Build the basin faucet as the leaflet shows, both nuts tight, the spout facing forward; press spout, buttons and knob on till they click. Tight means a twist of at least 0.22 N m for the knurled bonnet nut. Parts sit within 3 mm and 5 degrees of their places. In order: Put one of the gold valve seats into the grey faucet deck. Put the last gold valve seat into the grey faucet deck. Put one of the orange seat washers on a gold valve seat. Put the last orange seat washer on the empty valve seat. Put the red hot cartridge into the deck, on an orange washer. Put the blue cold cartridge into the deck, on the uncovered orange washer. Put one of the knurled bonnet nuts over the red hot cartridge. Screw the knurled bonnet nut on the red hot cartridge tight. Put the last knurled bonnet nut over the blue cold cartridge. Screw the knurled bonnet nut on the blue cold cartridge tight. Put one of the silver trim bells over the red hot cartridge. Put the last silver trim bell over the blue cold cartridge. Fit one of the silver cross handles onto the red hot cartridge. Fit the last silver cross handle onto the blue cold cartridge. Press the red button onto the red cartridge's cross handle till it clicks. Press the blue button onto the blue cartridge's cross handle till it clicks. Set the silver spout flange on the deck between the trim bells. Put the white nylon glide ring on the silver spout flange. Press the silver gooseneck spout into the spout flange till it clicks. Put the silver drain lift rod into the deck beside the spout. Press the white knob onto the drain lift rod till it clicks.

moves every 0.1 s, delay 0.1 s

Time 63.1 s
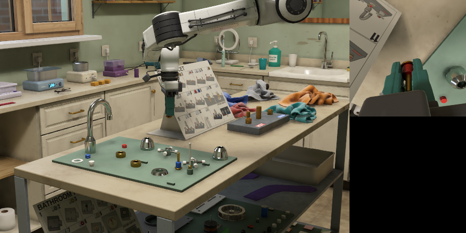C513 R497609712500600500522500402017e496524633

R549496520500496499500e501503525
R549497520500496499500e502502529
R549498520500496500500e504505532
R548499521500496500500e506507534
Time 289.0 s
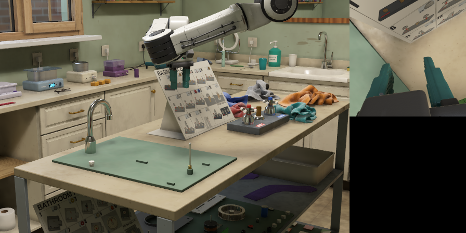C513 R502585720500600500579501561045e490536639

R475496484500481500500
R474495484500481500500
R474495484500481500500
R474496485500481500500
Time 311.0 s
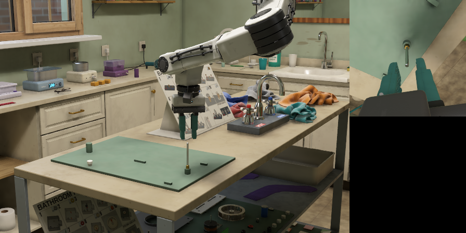C513 R510606614500600501599500514025e557521551

hold
hold
R499506499
R498512499
R499514499
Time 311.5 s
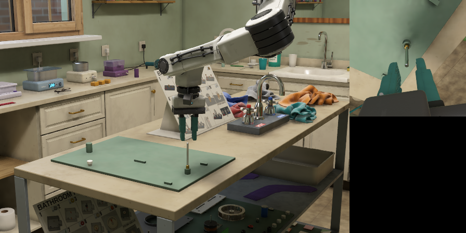C513 R510607613500600500599500514025e558522551

R500513500
R501511500
R500509500
R500506500
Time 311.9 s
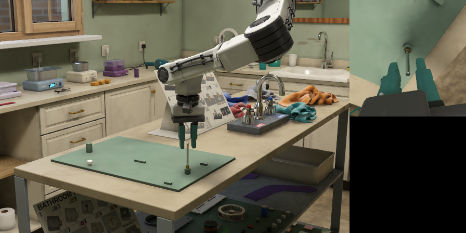C513 R510613613500600500599500514025e557526551

R500504500
hold
hold
R500500501500501500475
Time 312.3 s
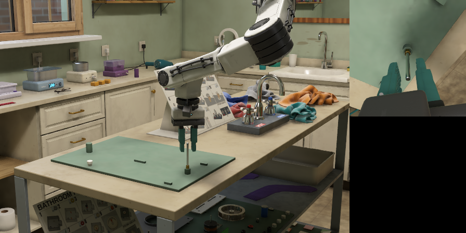C513 R510615613500600500599500514025e557527552

hold
hold
hold
hold
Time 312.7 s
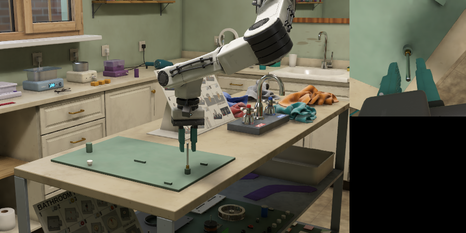C513 R510615613500600500599500513023e557527552

hold
hold
hold
hold
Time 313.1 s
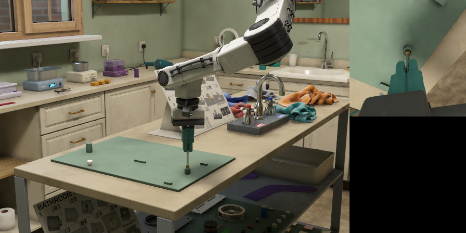C513 R510615613500600500599500513005e557527552

hold
R500492500
R500485500
R500482500
R500480501
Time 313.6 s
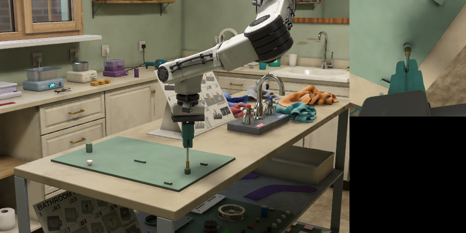C513 R510611613500600500599500513005e557525551

R497478507500499500500
R493476516
R489479530500499499500
R487482542500498499500
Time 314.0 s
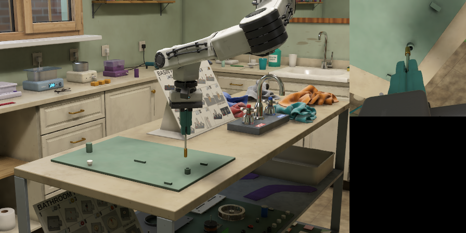C513 R508601618500600500599500514005e554521551

R489487550500497500500
R494489553500497500500
R498492554500496500500e448511533
R500493554500496500500
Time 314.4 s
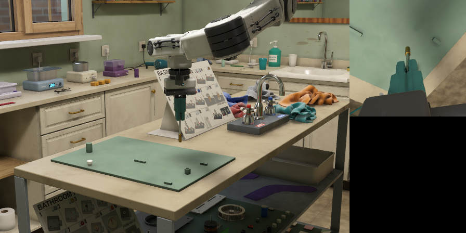C513 R504596640501600500598499519005e533525561

R503494554500496500500
R507495554500496500500
R510496554500497500500
R512496554501497500500
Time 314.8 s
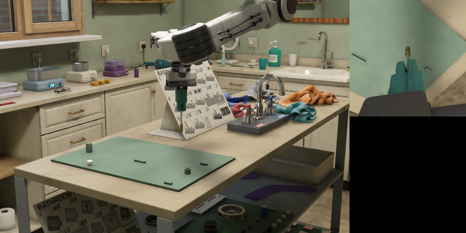C513 R506593663501600500597499525005e512531578

R514496553501496500500
R516497553500496500500e471509556
R518497552500496500500
R520497551501496500500
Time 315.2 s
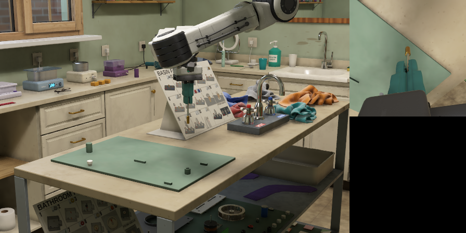C513 R512592687501600500595499530005e498536602

R521498550501497500500
R523498550500497500500
R525498549500496500500
R526498549500496501500e498503560
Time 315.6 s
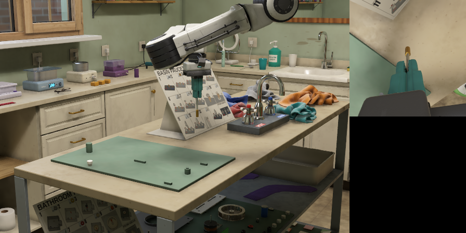C513 R521591708501600500594499535005e492541628

R526498548501496501500e502500559
R528498547501497500500e506501556
R529499546501497499500e511502555
R530499546501496500500e514501554
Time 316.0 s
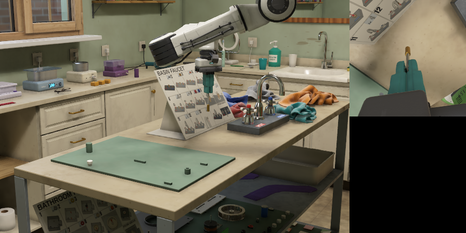C513 R533590729500600500592500540005e493542654

R531500545501496500500e517500552
R532500544500496500500e520498551
R533500544500496500500e523497549
R534501543501497500500e526497546
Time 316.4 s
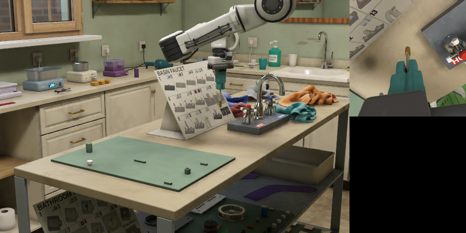C513 R547590749500600499589500546005e500541678

R535502542501497500500e528497543
R535502541501496500500e531496542
R536504540501496500500e533496539
R536506538501497500500e535496536
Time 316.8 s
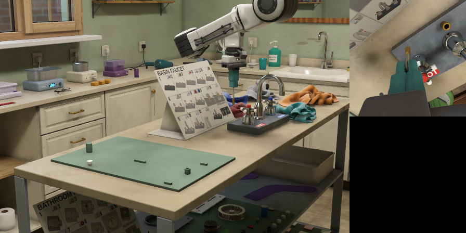C513 R562592767501600500586500551005e513540698

R533510533501497500500e534498530
R527512527e529499523
R517514517501498500500
R508513509
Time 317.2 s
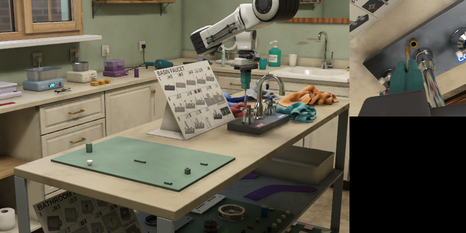C513 R576596780501600500584500554005e528539711

R503508503
hold
R500500500
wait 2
R501501498
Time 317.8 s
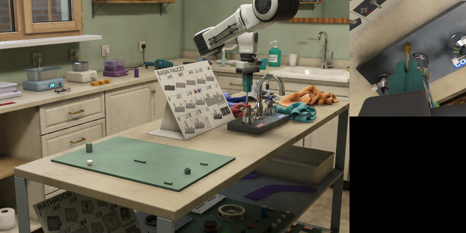C513 R577599782500600500584499555005e531540713

R502503497
R502504497
R502504497
R502504497
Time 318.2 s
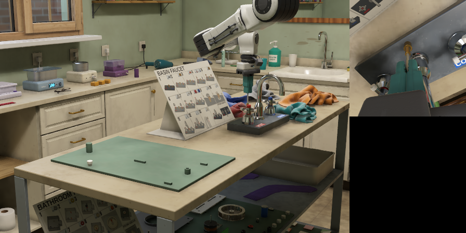C513 R578601781500600500584499555005e531541712

R501503498
R500503500
R500503500
R500503500
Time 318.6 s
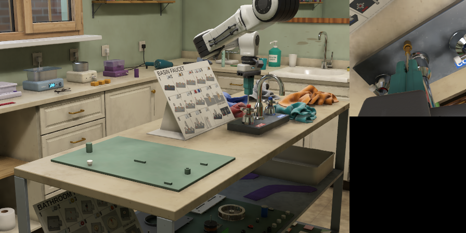C513 R578602780501600501584499555005e531542712

R500503500
R500503500
R500505500
R500505500
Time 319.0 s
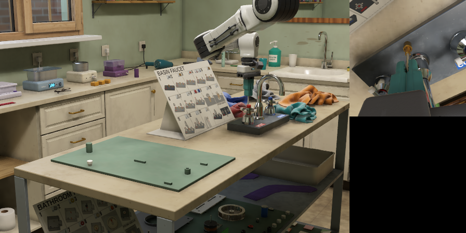C513 R578604780501600500584499555005e531543712

R500505500
R500505500
R500505500
R500505500
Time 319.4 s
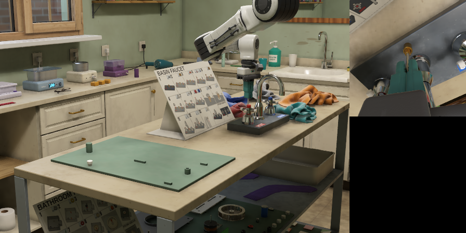C513 R578606780501600500584499555005e532544711

R500505500
R500504500500500501500
R500502500
hold
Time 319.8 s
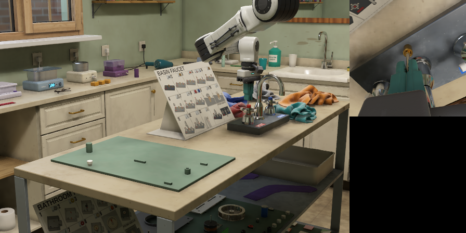C513 R578608780500600500584500555005e532545711

hold
R500500500500500500516
hold
hold
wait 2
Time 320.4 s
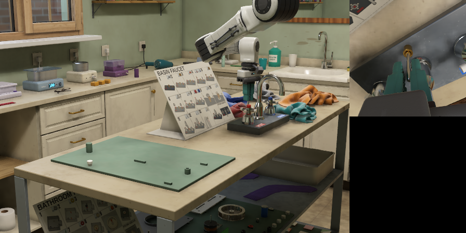C513 R578609780500600500584500555017e532545711

hold
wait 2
R500487500
R499475499500500500511
R495471495e488487499
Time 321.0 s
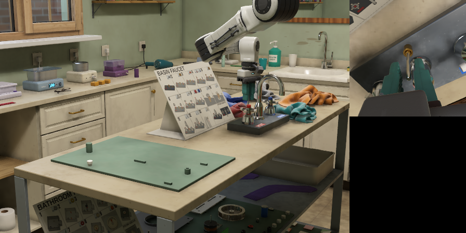C513 R578607780500600500584500555021e532544711

R489476488e482490493
R478483479e474497482
R470489470500499500500e468503472
R465494464e465506465
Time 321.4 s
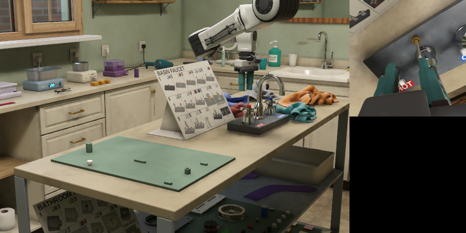C513 R573596775500600501584500555032e524540708

R463498462499498500500e466507461
R462501462e469507459
R462502461499498500500e472506457
R462503461e474506454
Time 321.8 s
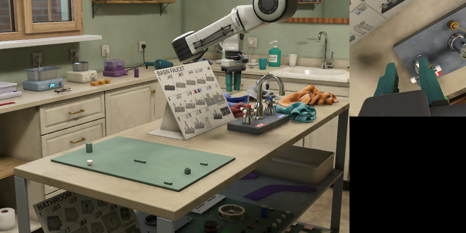C513 R557595759500600501582500557032e510543691

R462504462499498500500e477505453
R462505462e480504452
R462505462500498500500e483503451
R462505462e486502450
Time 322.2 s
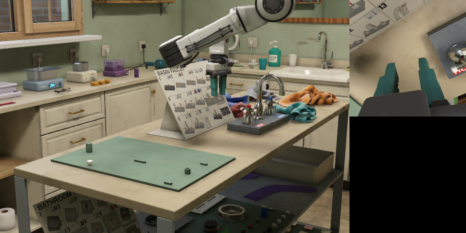C513 R541597742500600500581500559032e499546671

R462505462499498500500e489501450
R462506462e492499451
R462506462499498500500e494498450
R462506461e497497451
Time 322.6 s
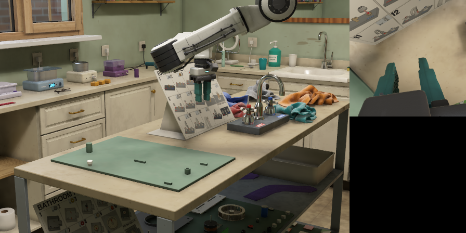C513 R524599726500600500579499561032e494546648

R463505462500498500500e500496452
R463506462e502494454
R462507462500498500500
R462507462
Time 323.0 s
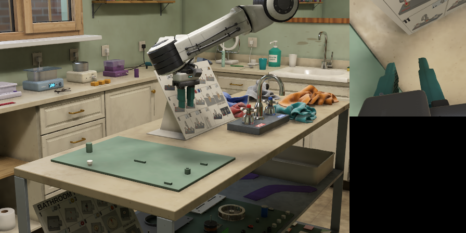C513 R508602709501600501578499563032e494544627

R462506462499498500500
R463506462
R463507462500498501500e509492467
R462507462500498501500
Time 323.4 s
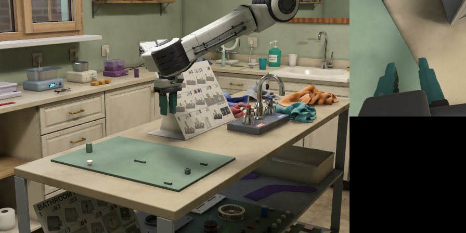C513 R491605692501600500576499565032e498543610

R462507462
R462507462500498500500
R463508462500498500500
R463508462500498500500e507494484
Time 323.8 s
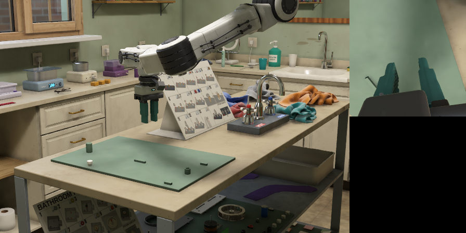C513 R475608676501600500574499567032e502540598

R463508462
R462509462500498501500
R463510463500498501500
R463510463499498501500
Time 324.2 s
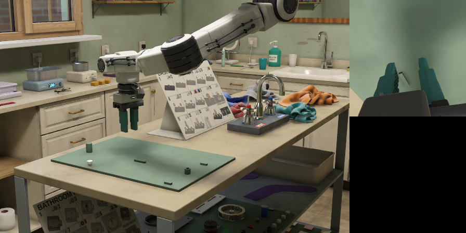C513 R458612659501600500573499569032e505539592

R463511463499498500500e498497501
R464513463500498500500e496498504
R465514464
R470516469500499501500
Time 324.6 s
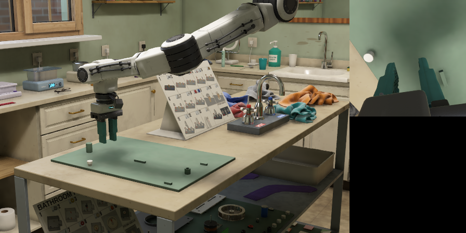C513 R442617643501600500571499571032e504539593

R476518476
R485517485499499501500
R492514494
R497509498
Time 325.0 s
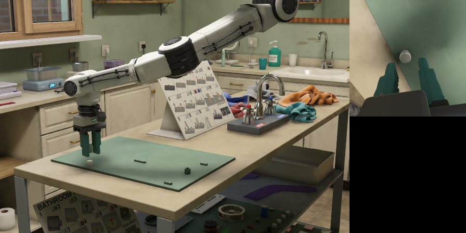C513 R432625632501600500570499572032e503541598

hold
hold
hold
hold
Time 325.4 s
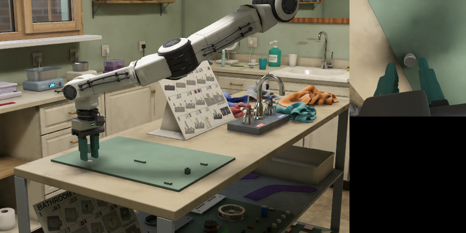C513 R431627631500600500570500572032e502542599

hold
R500502503
R499505506
R500509505
R500511501
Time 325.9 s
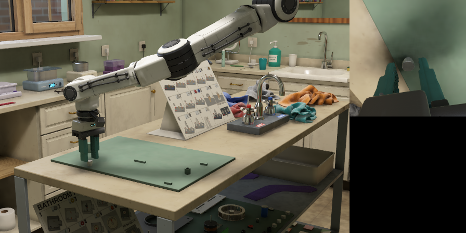C513 R431629633500600500570500572032e502543601

R500508500
R500504500
R500502500
hold
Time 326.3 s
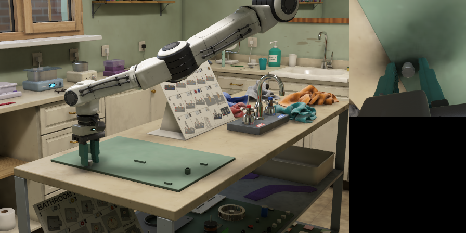C513 R431632633500600500569500572032e502545602

hold
R501499500500500500477
hold
hold
hold
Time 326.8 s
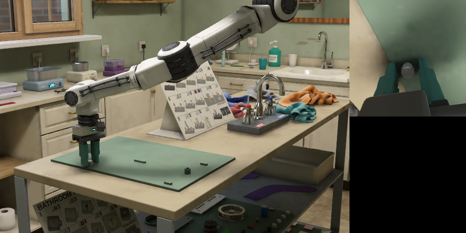C513 R431632633500600500570500572032e502545602

hold
hold
hold
hold
R501491501
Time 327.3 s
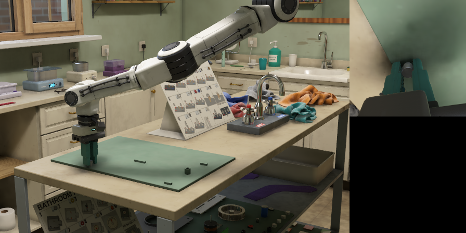C513 R431632633500600500569500572017e502545602

R503482503
R510476511e502488486
R520474520e504488483
R529476528500501500500e505491484
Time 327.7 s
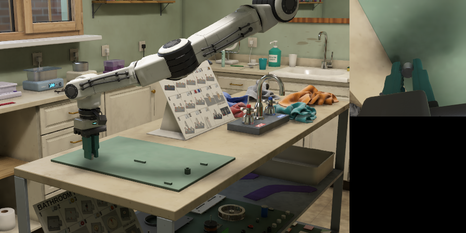C513 R433626635500600500569500572017e503542599

R535480534500502499500e505495488
R538483538501502499500e503497493
R538485539501502499500
R539487539500502499500
